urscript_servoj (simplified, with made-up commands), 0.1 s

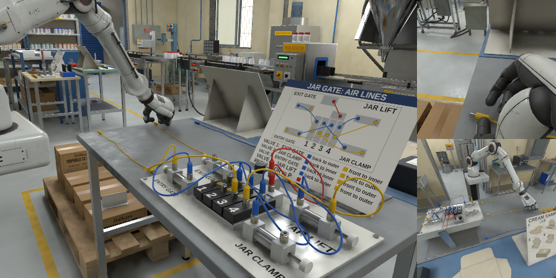R joints -28 62 77 30 -10 29, 786 423 18, 14 55 -82, 97 -25 0, 11, tips 24 44 155, 25 90 157, 9 61 105, -14 57 94, -30 56 85. Torso joints 582. Base. Camera -2 -849 390, 63 72 -29, 76 -65 2
servoj([-0.4904, 1.0734, 1.3517, 0.5168, -0.1779, 0.4977])
rq_move(235)
set_thumb([0.024, 0.044, 0.155])
set_index([0.025, 0.090, 0.157])
set_middle([0.009, 0.061, 0.105])
set_ring([-0.014, 0.057, 0.094])
set_little([-0.030, 0.056, 0.085])
set_torso([0.582])
set_base([0.000, 0.000, 0.0000])

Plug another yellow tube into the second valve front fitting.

servoj([-0.5013, 1.1103, 1.3179, 0.5829, -0.1899, 0.4471])
rq_move(234)
set_index([0.024, 0.090, 0.156])
set_middle([0.009, 0.062, 0.105])
set_little([-0.030, 0.056, 0.084])
